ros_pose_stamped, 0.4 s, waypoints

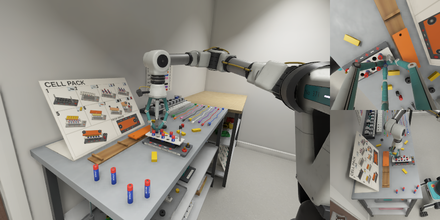R 532 -176 65, 1 -7 -100, 40 -92 7, 9, tips 0 -9 199, 10 6 199, -10 6 199. Base. Camera 278 393 325, 35 -90 -27, -93 -37 5
pose: {position: {x: 0.5318, y: -0.1763, z: 0.0654}, orientation: {x: 0.979, y: 0.202, z: 0.001, w: 0.033}}
gripper: {position: 0.0088}
thumb: {thumb_x: 0.0000, thumb_y: -0.0095, thumb_z: 0.1986}
index: {index_x: 0.0101, index_y: 0.0059, index_z: 0.1989}
middle: {middle_x: -0.0097, middle_y: 0.0057, middle_z: 0.1991}
base: {forward: 0.0000, left: 0.0000, turn_left: 0.000}

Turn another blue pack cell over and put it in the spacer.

pose: {position: {x: 0.5320, y: -0.1763, z: 0.0654}, orientation: {x: 0.979, y: 0.202, z: 0.001, w: 0.033}}
gripper: {position: 0.0137}
thumb: {thumb_x: 0.0000, thumb_y: -0.0124, thumb_z: 0.1987}
index: {index_x: 0.0115, index_y: 0.0067, index_z: 0.1993}
middle: {middle_x: -0.0112, middle_y: 0.0064, middle_z: 0.1994}
base: {forward: 0.0000, left: 0.0001, turn_left: 0.000}
